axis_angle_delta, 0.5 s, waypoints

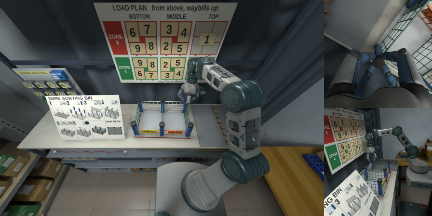R 559 0 1009, 0 0 -100, 15 99 0, 28, tips 0 -23 157, 25 0 156, 0 25 157, -23 0 156. Base. Camera 18 165 1552, 65 2 -76, 2 -100 0

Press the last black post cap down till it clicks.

position: 0.0 0.0 0.2; rotation: 0.21 -0.68 0.71 0.1; gripper: 3.9; thumb: 0.0 -0.7 0.0; index: 0.4 0.0 0.0; middle: 0.0 0.4 0.0; ring: -0.5 0.0 0.0
base: 0.0 0.0 0.0
